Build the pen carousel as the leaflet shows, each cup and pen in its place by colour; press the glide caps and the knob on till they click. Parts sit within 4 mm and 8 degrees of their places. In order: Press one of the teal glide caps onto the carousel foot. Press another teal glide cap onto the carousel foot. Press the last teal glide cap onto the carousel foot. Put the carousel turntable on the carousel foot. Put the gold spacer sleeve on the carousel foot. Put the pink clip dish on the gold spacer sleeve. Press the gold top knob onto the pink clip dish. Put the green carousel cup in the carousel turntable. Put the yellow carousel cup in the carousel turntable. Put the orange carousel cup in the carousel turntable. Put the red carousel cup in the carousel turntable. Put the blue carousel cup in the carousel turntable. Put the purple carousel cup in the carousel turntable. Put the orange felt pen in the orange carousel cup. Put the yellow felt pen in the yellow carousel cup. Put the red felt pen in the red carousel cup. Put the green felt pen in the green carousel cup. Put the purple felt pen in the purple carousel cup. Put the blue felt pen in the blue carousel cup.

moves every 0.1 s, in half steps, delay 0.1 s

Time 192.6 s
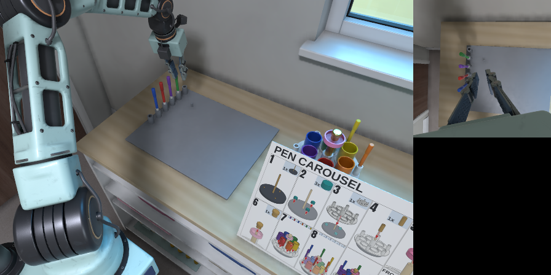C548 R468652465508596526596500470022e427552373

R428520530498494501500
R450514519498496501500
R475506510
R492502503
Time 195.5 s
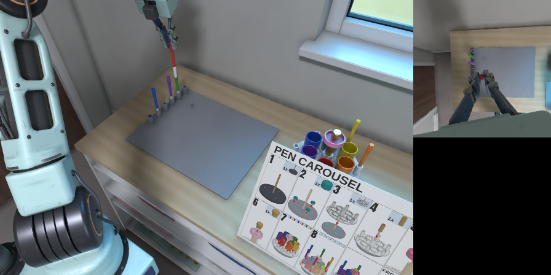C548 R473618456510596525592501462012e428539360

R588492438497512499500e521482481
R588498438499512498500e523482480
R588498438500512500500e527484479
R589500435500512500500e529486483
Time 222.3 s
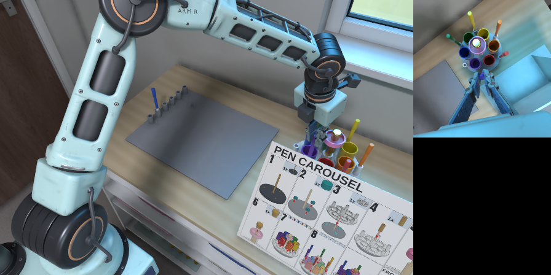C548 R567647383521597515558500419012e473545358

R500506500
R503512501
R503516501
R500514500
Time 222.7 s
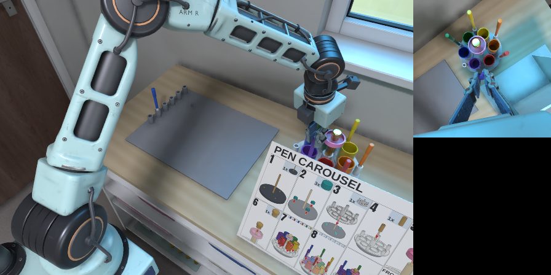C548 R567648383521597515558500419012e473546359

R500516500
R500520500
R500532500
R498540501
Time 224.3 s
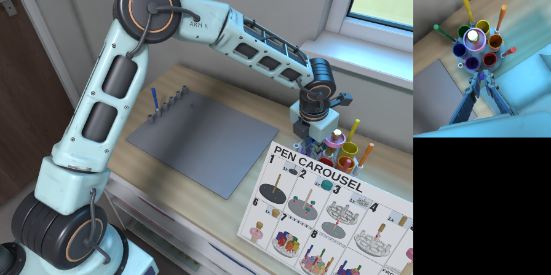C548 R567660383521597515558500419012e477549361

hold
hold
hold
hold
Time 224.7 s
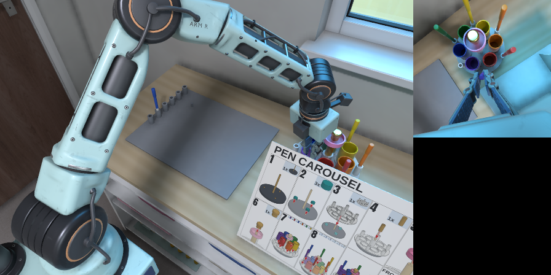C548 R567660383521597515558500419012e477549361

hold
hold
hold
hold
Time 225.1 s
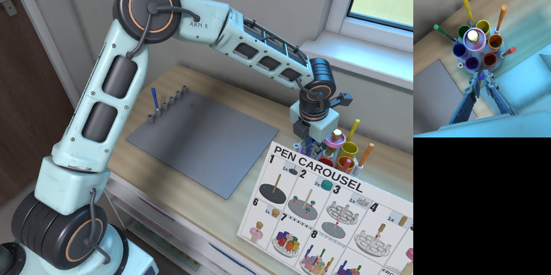C548 R567660383521597515558500419012e477549361

hold
hold
hold
hold
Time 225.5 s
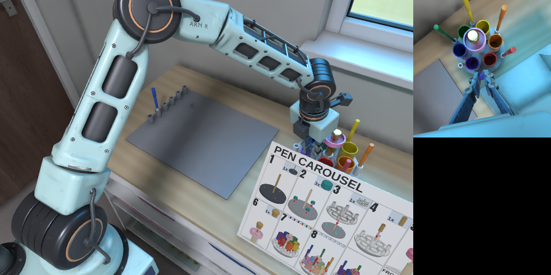C548 R567660383521597515558500419012e477549361

hold
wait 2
R500500500
hold
hold
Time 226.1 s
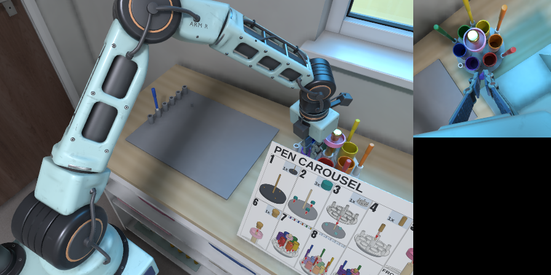C548 R567660383521597515558500419012e477549361

hold
R500500500500500500510
R500502500500500500507
hold
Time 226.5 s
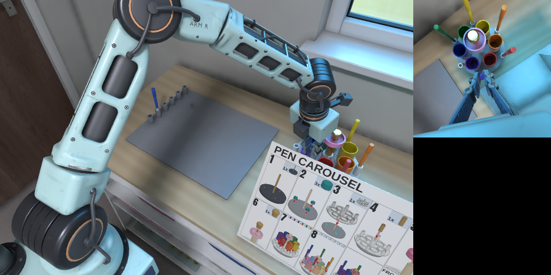C548 R567660383521597515558500419014e477549361

hold
R500492500
R500468500
R500440500
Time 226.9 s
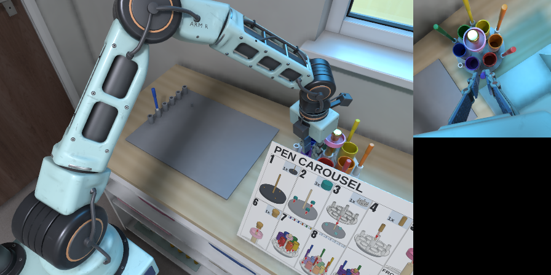C548 R567660383521597515558500419019e477549361

R498414501500496500500
R498400501500494500500
R493394505500492500500
R484396508498490501500e471472479
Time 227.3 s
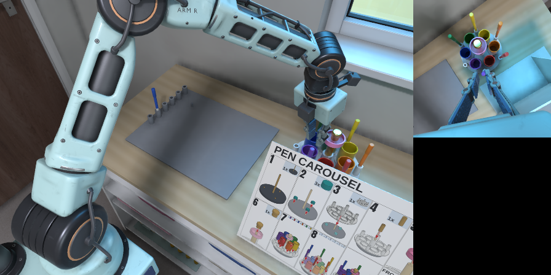C548 R567643383521596516560500420019e472543356

R469406519498490501500e464474483
R452416533500488500500e456472482
R434440545500488500500
R422468553500488500500
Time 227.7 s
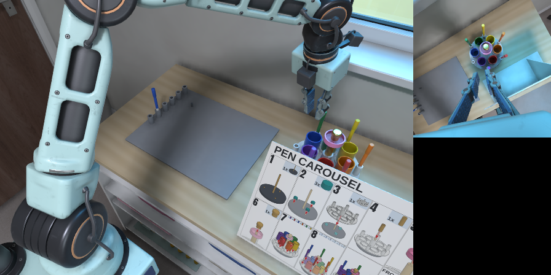C548 R561622387520597517566500425019e464536351

R416496557500488500500
R413512557501488502500
R413524557499486503500
R413532557498486501500
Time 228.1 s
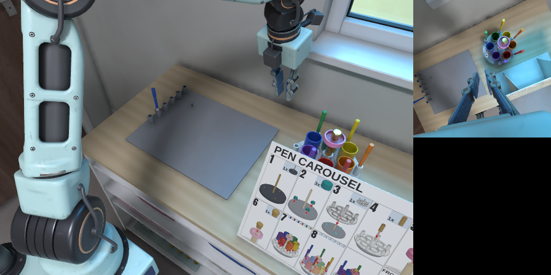C548 R543619399518596519573500431019e453532348

R415534556500486500500e462496504
R415532556501486502500
R415534556501486502500
R417534556500486500503
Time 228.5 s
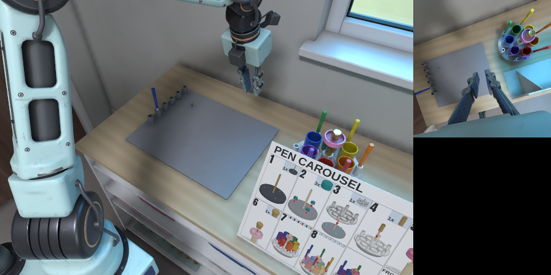C548 R522627413516597521580500441019e444530349

R415534556500484500500
R415532556501484502504
R415534556501486502500e469512519
R415534556500486500500
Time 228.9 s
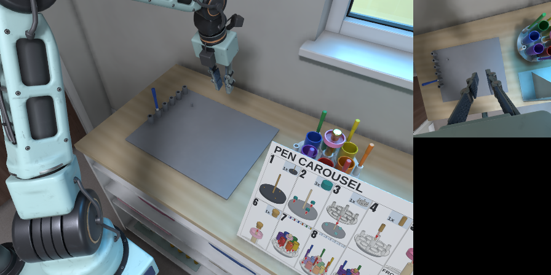C548 R506633423513597522586500449023e439531350

R413534557500486500500
R415532556501486502500
R416532555501486502500
R415534556500488500500
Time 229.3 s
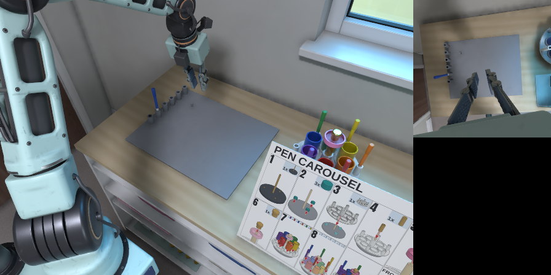C548 R487640435511597523591500458023e433535355

R417532556500488500500
R413534557501488502500e465528531
R416532555503488501500
R413532557502488499500
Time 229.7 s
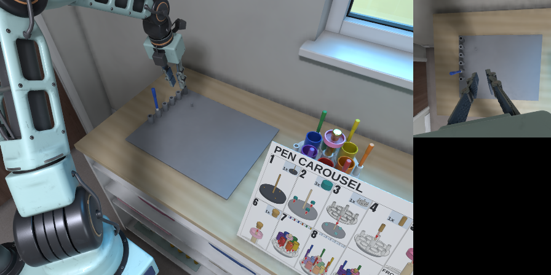C548 R469648447509597524594500466023e426540361

R416532555500490500500
R421532551501492502500
R438524540501494502500
R460514527
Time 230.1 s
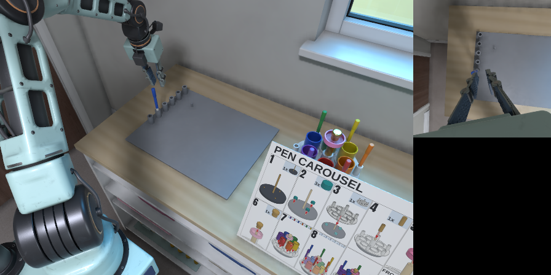C548 R450655459507597524596500473023e419548368

R482506512
hold
R500498500
hold
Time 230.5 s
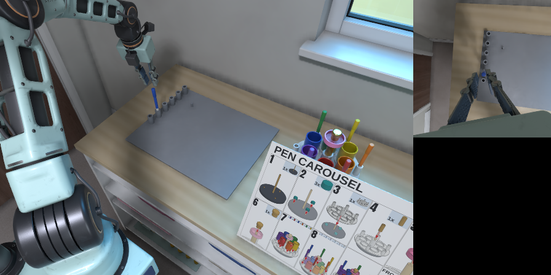C548 R445657463507597525597500475023e417550370

R500508500
R502536499
R502556499e495524518
R500552500
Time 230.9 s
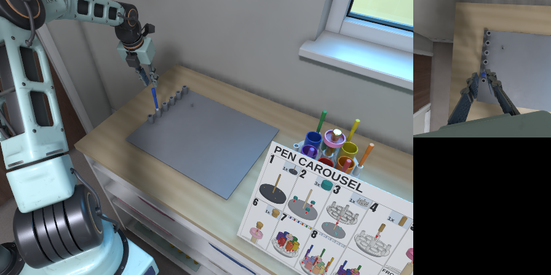C548 R445660463506597525597500475023e417552371

R500536500502498499485
R502518499
R502506499500500500500
hold
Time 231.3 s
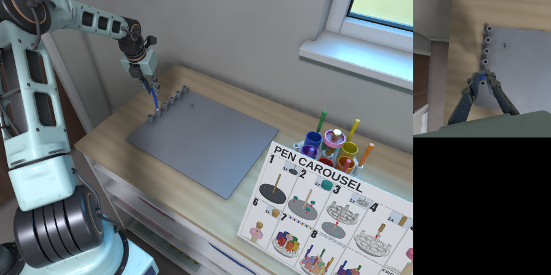C548 R445668463507597525597500475016e417555374

hold
hold
hold
R500470500
R500438500
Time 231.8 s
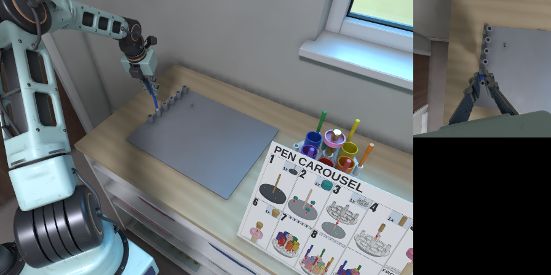C548 R445668463507597525597500475012e417555374

R502410499500502500500
R502398499500504500500
R508390494500506500500e499466467
R518392490498508501500
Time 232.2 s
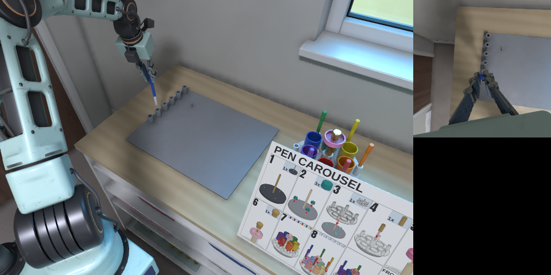C548 R446651463507596526597500474012e417548368

R535400484498508501500
R555410477499510498500
R574432467500510500500
R588456459500510500500
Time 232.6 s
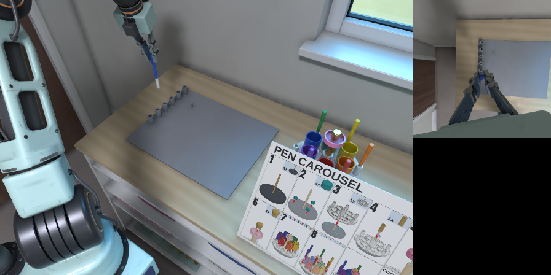C548 R453629459508597525595500468012e420541361

R599482454500512500500e530482484
R601500453498512501500e528488491
R599512454499512498500
R601518453499512498500
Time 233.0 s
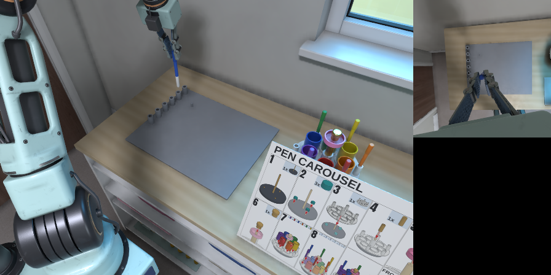C548 R476623448510597524591501459012e429536356

R601520453499512498500
R601520453500514500500
R599520454500514500500
R599520454499512498500e533508514
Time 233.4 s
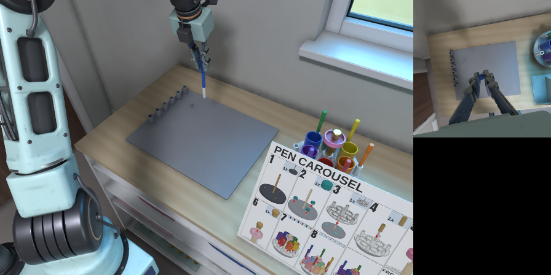C548 R495627439512597523587500452012e435535356

R599520454499512498500e535512515
R601520453500512500500e541512513
R601520453500512500500
R599520454502512499500
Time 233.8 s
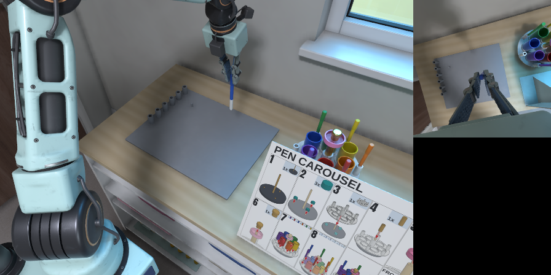C548 R517632429514597521583500444012e444537359

R598522455501512497500
R601520453499512498500
R601520453500510500500
R599520454500510500500e561530512
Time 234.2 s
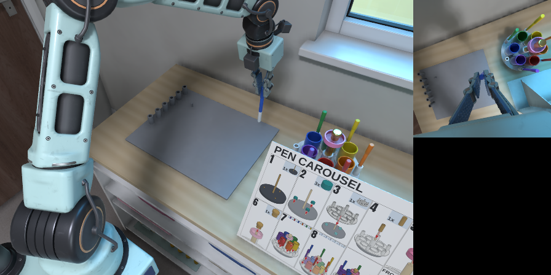C548 R542637418516597520577500436012e460543362

R598524452501510497500e561534512
R592530457501508497500e561534507
R570536467502506499500
R541536482500504500500
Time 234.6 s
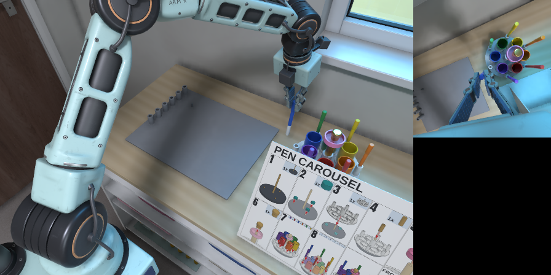C548 R560642409517597519573500431012e470549364

R517522493
hold
R499500498
hold
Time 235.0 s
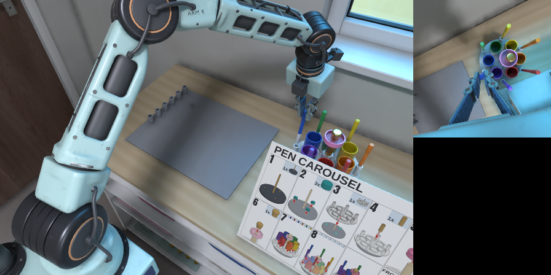C548 R566646407518597519572500430012e475552364

hold
R501506502
R503512501
R502516499
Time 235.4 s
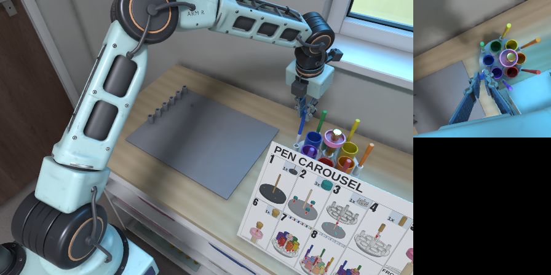C548 R566647407518597518572500430012e475552364

R500514500
R500516500
R500520500
R500532500
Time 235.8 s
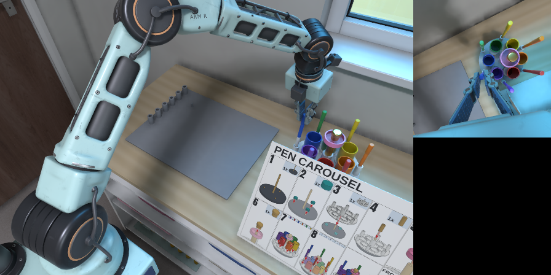C548 R566651407518597518572500430012e476553365

R500542500
R500542500
R498532501
R498516501
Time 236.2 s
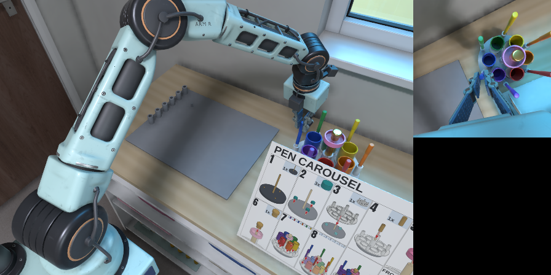C548 R566659407518597518572500430012e478556366

hold
hold
hold
hold
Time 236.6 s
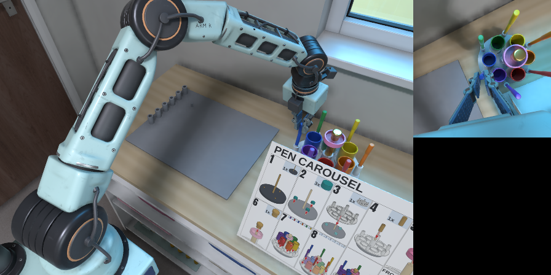C548 R566660407518597519572500430012e478556367

hold
hold
R499502498500500500510
R500502500500500500507
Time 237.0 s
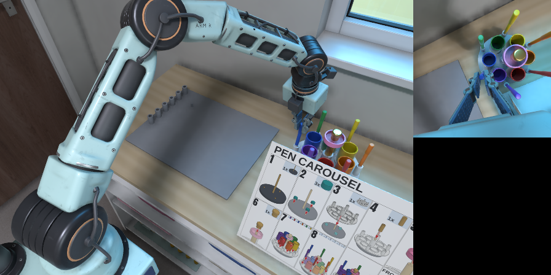C548 R566660407518597518572500430014e478556367

hold
hold
R499498498
R499482498
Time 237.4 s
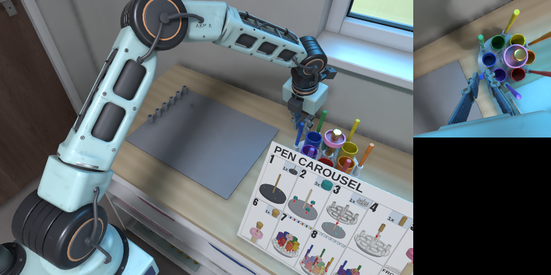C548 R566660407518597518572500430019e478556367

R500460500
R500434500e483480492
R499416498500500500510
R494406495
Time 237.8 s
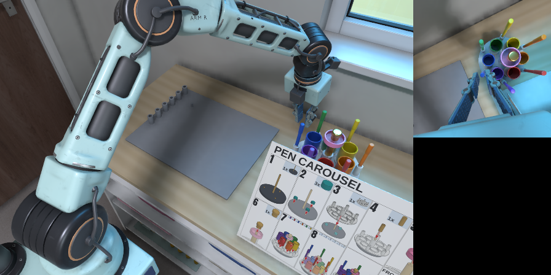C548 R566650407518597519572500430019e476553365

R490406485500500500540
R477418470500500500540
R462436455500500500540
R453466442498502501540
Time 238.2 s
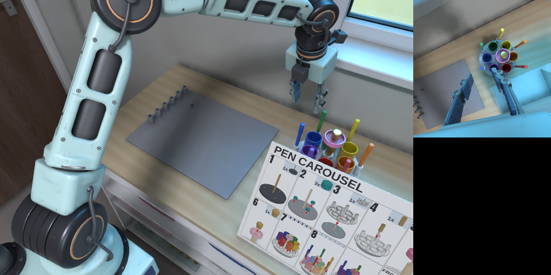C548 R562631402518596519572500430060e470545359

R447494437498500501540e454456461
R457518447498500501540e465470470
R473528468500500500540e484486484
R488524486498500501528e496496498
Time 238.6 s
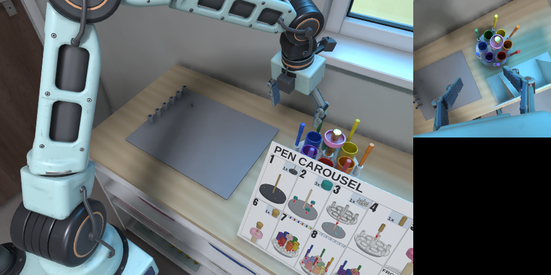C548 R552631390519596519571500430117e461535351

Re501500502
hold
hold
hold
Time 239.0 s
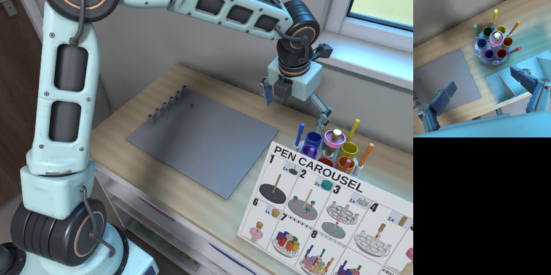C548 R551633389518597518571500430138e460534350

hold
hold
hold
hold
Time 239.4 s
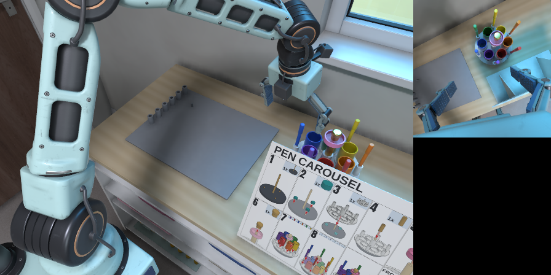C548 R551633389518597518571500430138e460534350

hold
hold
hold
hold
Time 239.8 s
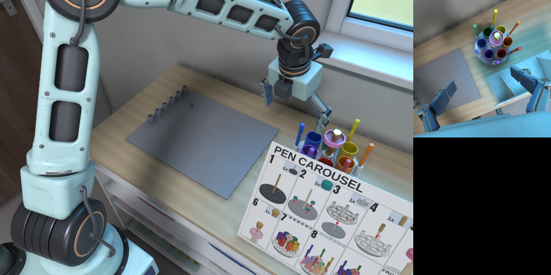C548 R551633389518597518571500430138e460534350

done
